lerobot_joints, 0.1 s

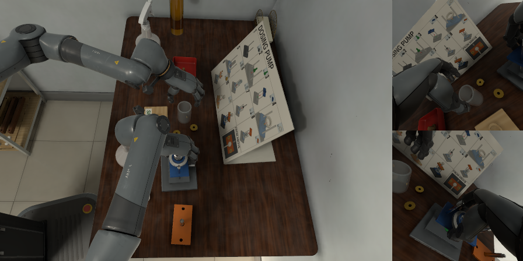R joints 85 26 -74 74 -129 81 -103, 616 67 103, 0 -4 -100, 99 -17 1, 53, tips 17 12 124, 27 81 124, 6 81 124, -16 82 121. L joints 51 62 -46 97 61 -62 27, 680 241 128, 0 1 -100, -96 29 1, 68, tips 17 -4 124, 27 -89 124, 6 -89 125, -16 -89 121. Torso joints 546. Camera 555 -217 844, 17 42 -89, 96 -27 5
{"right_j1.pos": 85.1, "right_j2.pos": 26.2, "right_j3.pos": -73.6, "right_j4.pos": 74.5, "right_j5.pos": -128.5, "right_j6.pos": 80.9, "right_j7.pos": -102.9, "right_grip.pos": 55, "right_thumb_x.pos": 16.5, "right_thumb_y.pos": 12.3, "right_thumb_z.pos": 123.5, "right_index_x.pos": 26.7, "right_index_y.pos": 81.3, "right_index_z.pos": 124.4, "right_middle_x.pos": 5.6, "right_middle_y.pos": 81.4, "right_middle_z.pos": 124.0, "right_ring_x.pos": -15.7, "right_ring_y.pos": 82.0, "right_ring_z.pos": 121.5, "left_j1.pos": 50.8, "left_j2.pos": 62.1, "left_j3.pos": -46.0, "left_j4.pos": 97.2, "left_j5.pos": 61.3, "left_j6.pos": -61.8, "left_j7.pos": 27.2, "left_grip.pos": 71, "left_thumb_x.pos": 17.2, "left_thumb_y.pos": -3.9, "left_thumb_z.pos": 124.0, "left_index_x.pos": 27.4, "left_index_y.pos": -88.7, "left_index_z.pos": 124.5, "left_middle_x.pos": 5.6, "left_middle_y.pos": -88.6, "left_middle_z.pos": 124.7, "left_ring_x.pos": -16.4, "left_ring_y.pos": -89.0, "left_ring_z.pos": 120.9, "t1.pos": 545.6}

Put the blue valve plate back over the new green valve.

{"right_j1.pos": 81.7, "right_j2.pos": 25.0, "right_j3.pos": -73.7, "right_j4.pos": 73.8, "right_j5.pos": -131.6, "right_j6.pos": 78.8, "right_j7.pos": -101.8, "right_grip.pos": 39, "right_thumb_x.pos": 18.2, "right_thumb_y.pos": 34.2, "right_thumb_z.pos": 120.5, "right_index_x.pos": 27.7, "right_index_y.pos": 71.3, "right_index_z.pos": 123.5, "right_middle_x.pos": 5.6, "right_middle_y.pos": 74.0, "right_middle_z.pos": 123.2, "right_ring_x.pos": -17.7, "right_ring_y.pos": 79.7, "right_ring_z.pos": 121.2, "left_j1.pos": 50.8, "left_j2.pos": 62.0, "left_j3.pos": -46.1, "left_j4.pos": 97.1, "left_j5.pos": 61.3, "left_j6.pos": -61.7, "left_j7.pos": 27.2, "left_grip.pos": 71, "left_thumb_x.pos": 17.3, "left_thumb_y.pos": -4.0, "left_thumb_z.pos": 124.0, "left_index_x.pos": 27.9, "left_index_y.pos": -88.8, "left_index_z.pos": 124.5, "left_middle_x.pos": 5.6, "left_middle_y.pos": -88.8, "left_middle_z.pos": 124.7, "left_ring_x.pos": -15.9, "left_ring_y.pos": -89.2, "left_ring_z.pos": 120.9, "t1.pos": 546.5}
